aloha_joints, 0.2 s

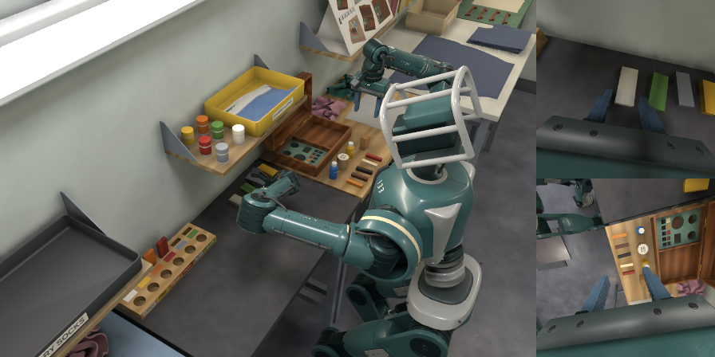R joints 135 69 -94 117 -57 116 -35, 311 -304 1082, 0 -1 -100, 100 -1 0, 58. L joints 100 19 -117 105 45 -66 -78, 548 39 834, 70 -3 -71, -4 -100 0, 47. Torso joints 285. Base. Camera -134 1045 1958, 40 -65 -65, -85 -52 0
[1.753, 0.332, -2.034, 1.827, 0.781, -1.153, -1.365, 0.43, 2.353, 1.202, -1.641, 2.035, -0.992, 2.016, -0.609, 0.53, 0.285, 0.000, 0.000, 0.000]

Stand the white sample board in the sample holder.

[1.729, 0.319, -2.042, 1.779, 0.767, -1.126, -1.376, 0.43, 2.353, 1.202, -1.641, 2.035, -0.992, 2.016, -0.609, 0.53, 0.285, 0.000, 0.000, 0.000]
